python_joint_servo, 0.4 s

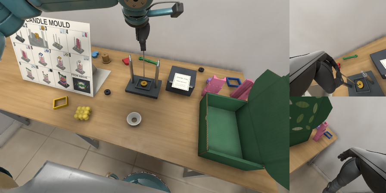R joints 1 54 36 117 62 -86 4, 429 -489 90, 0 0 -100, 100 0 0, 96, tips 15 -12 123, 21 106 124, 4 106 125. L joints 118 28 -90 105 69 -95 94, 552 107 216, 1 -3 -100, -95 -32 0, 0, tips 18 -37 106, 20 -52 108, 6 -45 64. Torso joints 229. Base. Head 12 54. Camera 173 16 454, 58 13 -81, 22 -98 0
right.servo_j([0.012, 0.948, 0.630, 2.041, 1.075, -1.504, 0.061])
right.gripper.move(0.096)
right.move_thumb(0.015, -0.012, 0.123)
right.move_index(0.021, 0.106, 0.124)
right.move_middle(0.004, 0.106, 0.125)
left.servo_j([2.054, 0.494, -1.576, 1.838, 1.197, -1.657, 1.641])
left.gripper.move(0.000)
left.move_thumb(0.018, -0.037, 0.106)
left.move_index(0.020, -0.052, 0.108)
left.move_middle(0.006, -0.045, 0.064)
torso.move(0.229)
base.move(0.000, 0.000, 0.000)
head.move(0.217, 0.939)

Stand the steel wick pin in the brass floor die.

left.servo_j([2.030, 0.499, -1.597, 1.869, 1.146, -1.643, 1.674])
left.move_thumb(0.019, -0.041, 0.105)
left.move_index(0.019, -0.049, 0.106)
left.move_middle(0.006, -0.044, 0.065)
